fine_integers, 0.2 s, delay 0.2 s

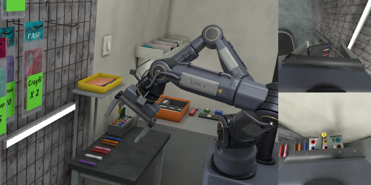R 660 -173 140, 69 5 -72, 8 -100 0, 13. L 372 432 290, 50 -2 -87, 86 7 50, 110. Base. Camera -66 1416 713, 36 -89 -28, -91 -40 10
65954,-17317,13983,-28870,-1108,-11570,1318,37248,43183,28997,18500,19769,4796,11000,0,0,0

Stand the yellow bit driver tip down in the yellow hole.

65906,-17352,13603,-28827,-1089,-11674,1031,37243,43198,28988,18498,19771,4816,11000,0,-13,0
